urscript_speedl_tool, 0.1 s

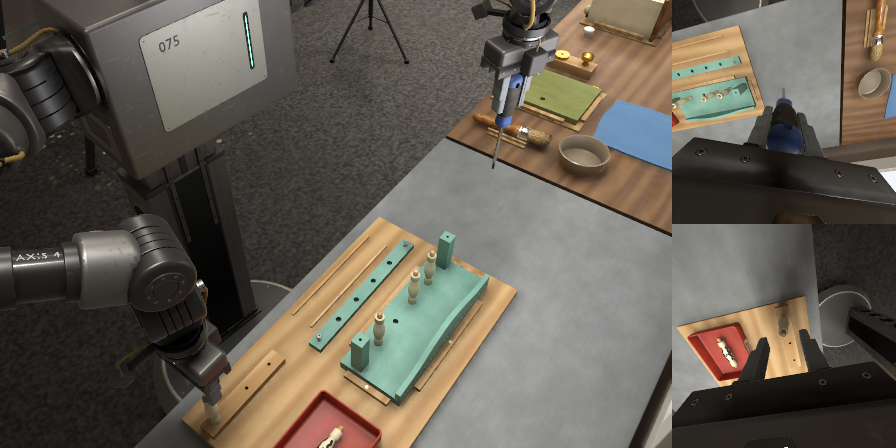R -209 781 403, 1 100 0, -79 0 61, 42. L 280 603 828, 0 100 0, 89 0 46, 32. Base. Camera 925, -1 74 67, 100 2 0

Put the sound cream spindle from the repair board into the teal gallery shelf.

speedl(in_tool([-0.001, -0.002, 0.021, 0.00, 0.00, 0.00]), a=5) # right
rq_move(157) # right
speedl(in_tool([0.000, 0.000, 0.000, 0.00, 0.00, 0.00]), a=5) # left
rq_move(255) # left
set_base([0.000, 0.000, 0.00])
